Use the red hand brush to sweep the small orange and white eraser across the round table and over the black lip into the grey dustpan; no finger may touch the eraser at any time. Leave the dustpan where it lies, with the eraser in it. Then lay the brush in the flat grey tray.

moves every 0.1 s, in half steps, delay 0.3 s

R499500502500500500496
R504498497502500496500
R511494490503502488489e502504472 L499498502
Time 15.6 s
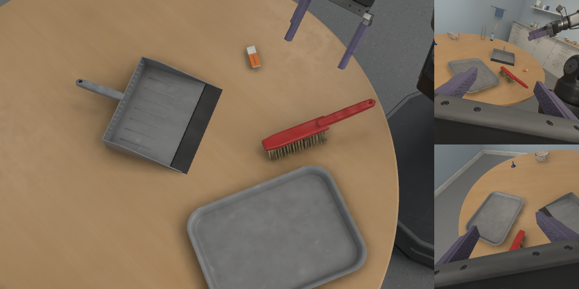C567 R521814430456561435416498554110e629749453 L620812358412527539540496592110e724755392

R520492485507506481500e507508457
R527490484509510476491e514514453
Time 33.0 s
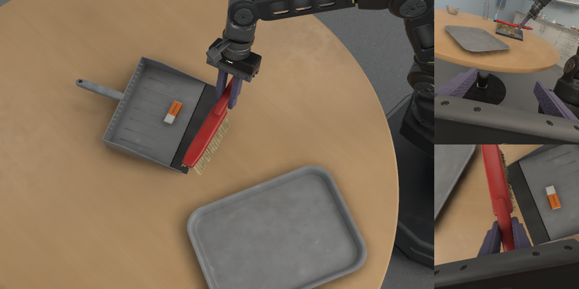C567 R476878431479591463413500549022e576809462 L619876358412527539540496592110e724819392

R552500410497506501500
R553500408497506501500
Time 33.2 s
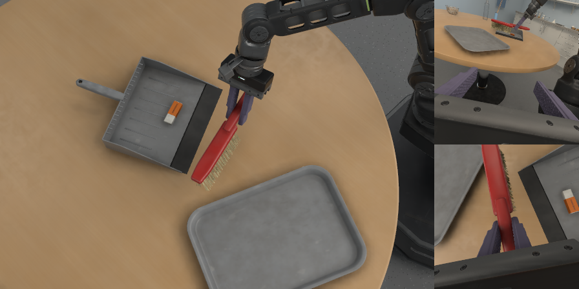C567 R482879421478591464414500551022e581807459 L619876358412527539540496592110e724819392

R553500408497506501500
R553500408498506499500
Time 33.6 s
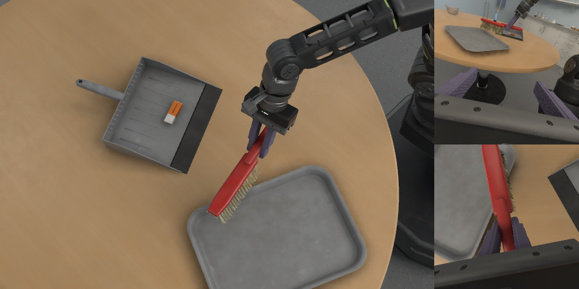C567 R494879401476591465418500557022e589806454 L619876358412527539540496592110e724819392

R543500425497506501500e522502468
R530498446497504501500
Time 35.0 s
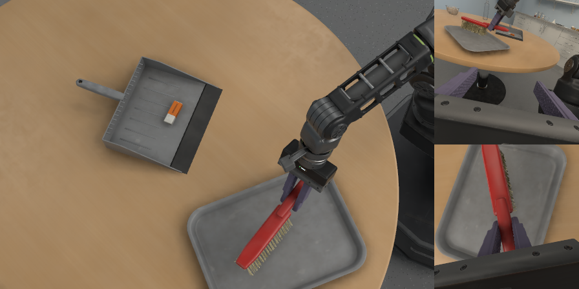C567 R509881375474591467421500562022e596806445 L620876358412527539540496592110e724819392

R502516501
R502536501
R499534502
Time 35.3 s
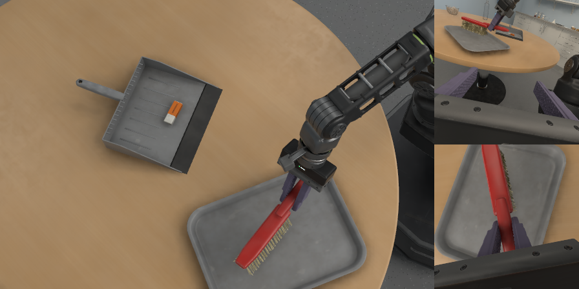C567 R509881375474591467421500562022e596806445 L620876358412527539540496592110e724819392

R499524502
R501512503
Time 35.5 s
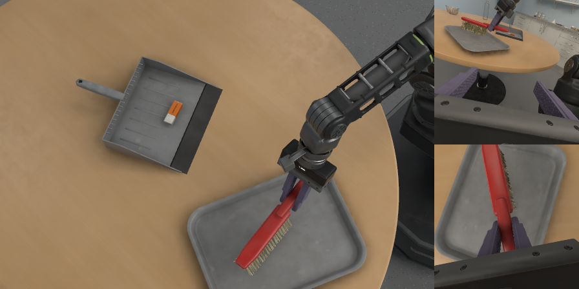C567 R509884375474591467421500562022e595806445 L620876358412527539540496592110e724819392

R502504501
hold
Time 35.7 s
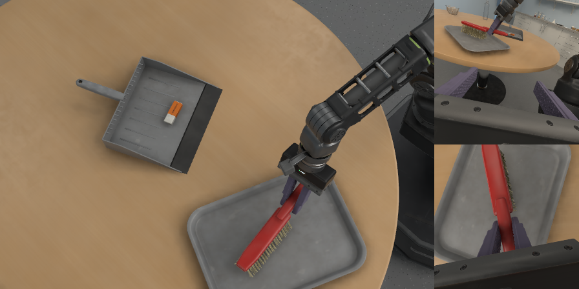C567 R509888375474591467421500562022e594806445 L619876358412527539540496592110e724819392

hold
hold
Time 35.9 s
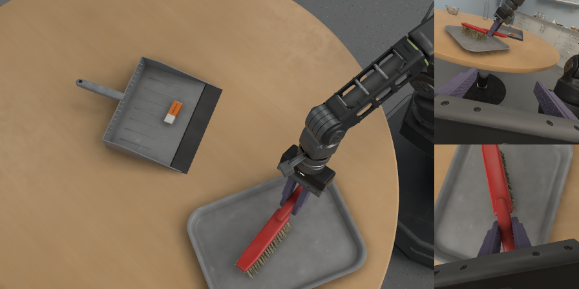C567 R509889375474591467422500562022e594806445 L619876358412527539540496592110e724819392

R499498502500500500526
hold
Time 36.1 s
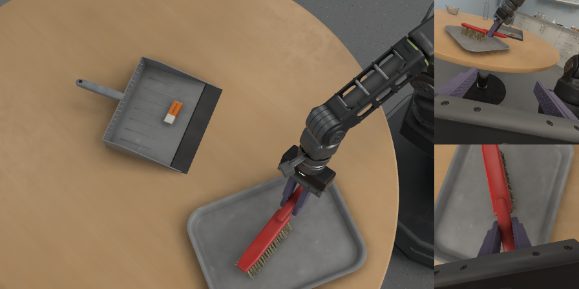C567 R509889375474591467421500562022e594806445 L620876358412527539540496592110e724819392

hold
hold
hold
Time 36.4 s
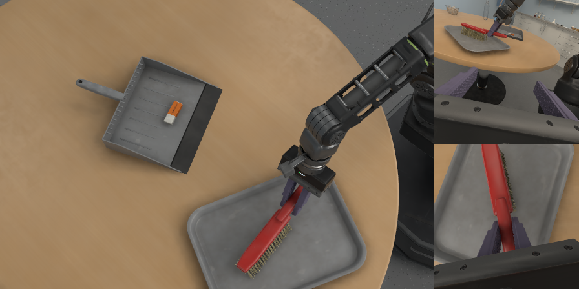C567 R509889375474591467421500562022e594806445 L620876358412527539540496592110e724819392

hold
hold
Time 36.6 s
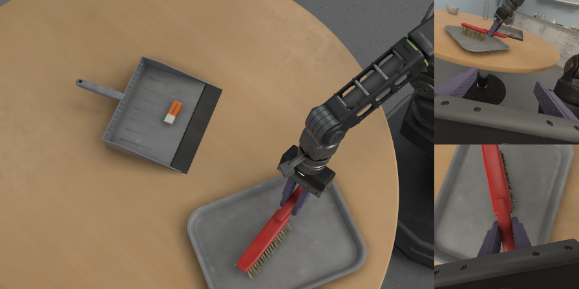C567 R509889375474591467421500562024e594806445 L620876358412527539540496592110e724819392

hold
R503488504500500500505
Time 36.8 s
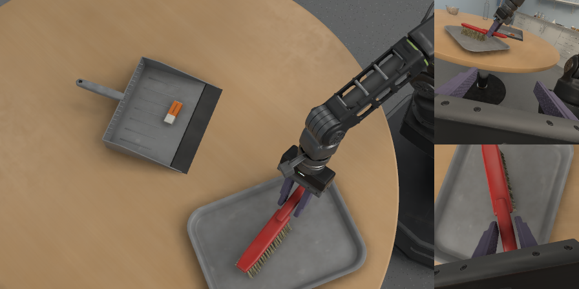C567 R509889375474591467421500562042e594806445 L620876358412527539540496592110e724819392

R505470507
R512450512500500500510
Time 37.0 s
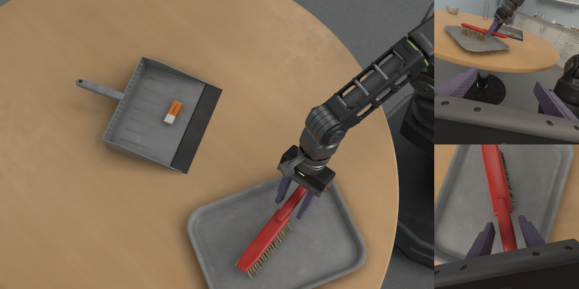C567 R509889375474591467421500562048e594806445 L620876358412527539540496592110e724819392

R519432520
R526420528500500500510
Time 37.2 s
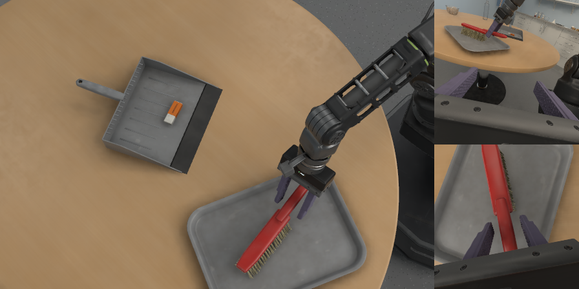C567 R509887375474591467421500562053e595806445 L620876358412527539540496592110e724819392

R535420533
R537426533500500500506
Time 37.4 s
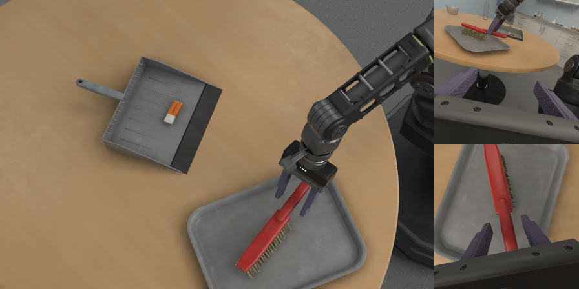C567 R511881377474591467421500562063e599806446 L620876358412527539540496592110e724819392

R535436533
R529450527
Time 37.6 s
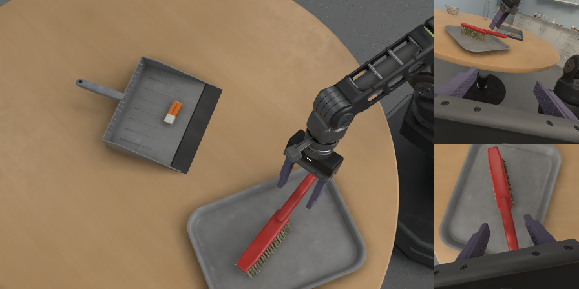C567 R514872380474590466421500562071e605806448 L620876358412526539540496592110e724819392

R520466518
R511482510
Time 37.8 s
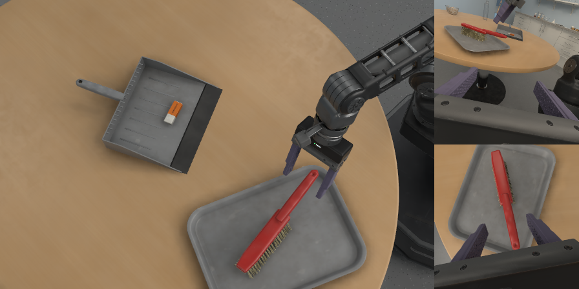C567 R518864384473590466421500562077e610807450 L620876358412526539540496592110e724819392

R505494504
R501500503501500498503
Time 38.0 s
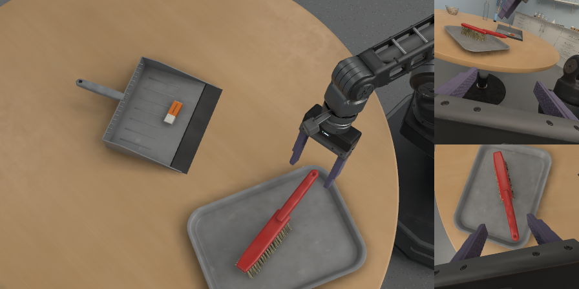C567 R521859386473590466421500562077e612807451 L620876358412526539540496592110e724819392

hold
hold
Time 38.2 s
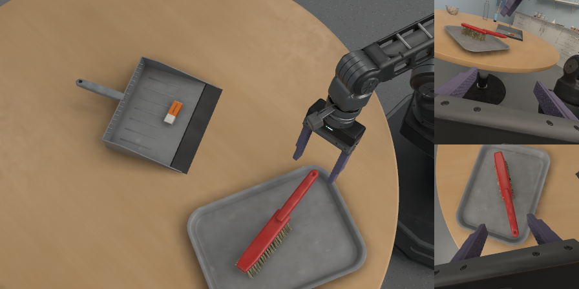C567 R522858387473590466421500562077e613807451 L620876358412526539540496592110e724819392

hold
hold
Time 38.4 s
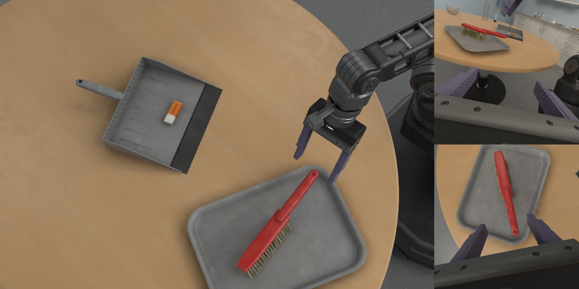C567 R522858387474591467421500562077e612807451 L620876358412527539540496592110e724819392

hold
hold
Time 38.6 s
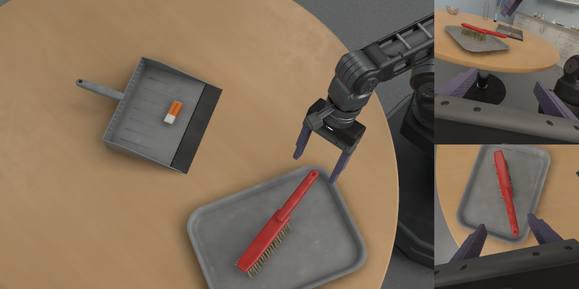C567 R522858387474591467421500562080e612807451 L620876358412527539540496592110e724819392

hold
hold
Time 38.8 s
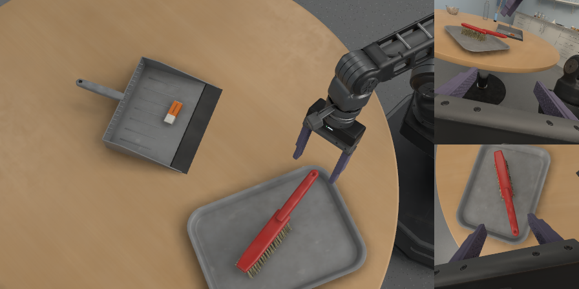C567 R522858387474591467421500562080e612807451 L620876358412527539540496592110e724819392

hold
hold
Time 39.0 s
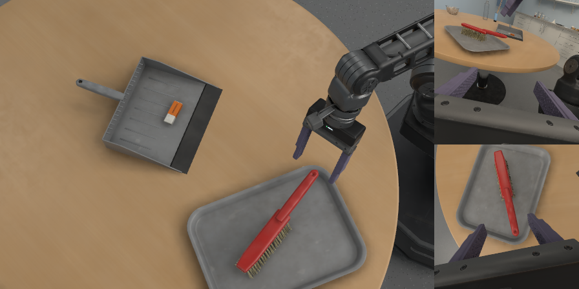C567 R522858387474591467421500562080e612807451 L620876358412527539540496592110e724819392

hold
hold
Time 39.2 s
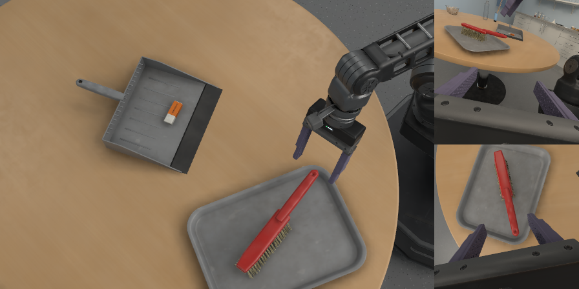C567 R522858387474591467421500562080e612807451 L620876358412527539540496592110e724819392

hold
hold
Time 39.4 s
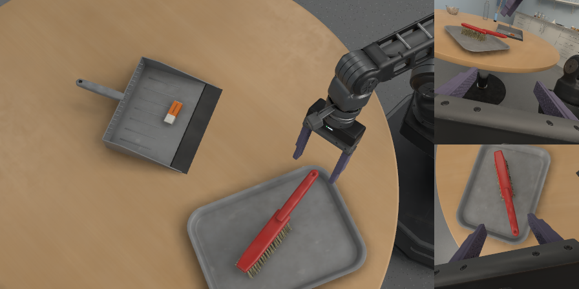C567 R522858387474591467421500562080e612807451 L620876358412527539540496592110e724819392

done
